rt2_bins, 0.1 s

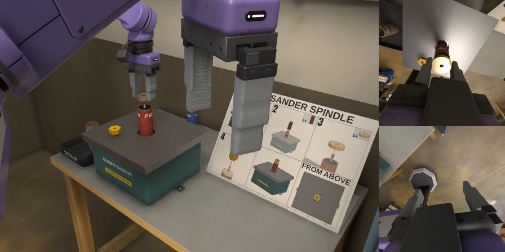R 405 -425 476, 0 0 -100, 0 -100 0, 94. L 482 165 274, 0 -1 -100, 55 -83 1, 44. Base. Camera 254 -694 624, 35 82 -46, 92 -39 1

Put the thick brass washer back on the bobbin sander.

0 128 128 128 128 128 128 0 128 128 126 128 128 128 163 128 128 128
